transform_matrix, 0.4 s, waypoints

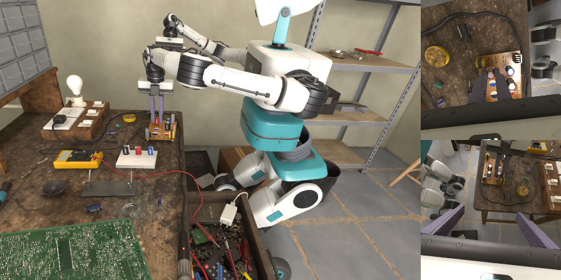R 454 -315 167, 2 62 -79, 100 -3 0, 128. L 484 -77 36, 0 0 -100, -100 2 0, 18. Base. Camera 384 824 486, -12 -85 -51, -99 9 9
right matrix: 0.025 1.000 0.019 0.454 0.788 -0.031 0.615 -0.315 0.616 0.000 -0.788 0.167; gripper: 0.128
left matrix: -0.018 -1.000 -0.005 0.484 -1.000 0.018 -0.005 -0.077 0.005 0.005 -1.000 0.036; gripper: 0.018
base: 0.000 0.000 0.000

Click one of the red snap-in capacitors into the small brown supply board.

right matrix: 0.025 1.000 0.019 0.454 0.788 -0.031 0.615 -0.315 0.616 -0.001 -0.788 0.167
left matrix: -0.017 -1.000 -0.004 0.484 -1.000 0.017 -0.003 -0.076 0.004 0.004 -1.000 0.023; gripper: 0.000
